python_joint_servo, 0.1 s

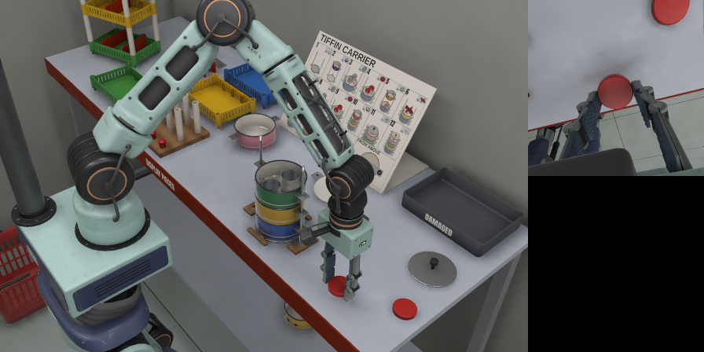R joints 13 41 -40 110 40 43 -77, 361 -326 64, 1 0 -100, 0 -100 0, 50. Torso joints 405. Base. Camera -271 -872 1011, 48 61 -63, 78 -62 0
arm.servo_j([0.228, 0.722, -0.705, 1.926, 0.696, 0.744, -1.341])
arm.gripper.move(0.050)
torso.move(0.405)
base.move(0.000, 0.000, 0.000)

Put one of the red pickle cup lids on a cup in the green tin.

arm.servo_j([0.107, 0.622, -0.789, 1.946, 0.610, 0.825, -1.235])
arm.gripper.move(0.040)
torso.move(0.404)
